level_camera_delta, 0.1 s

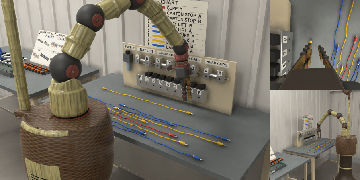R 269 686 1550, 13 99 -8, -47 -1 -88, 25. Base. Camera 805, -1 38 92, 100 2 0

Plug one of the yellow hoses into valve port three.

R515527515500515498500 B500500500
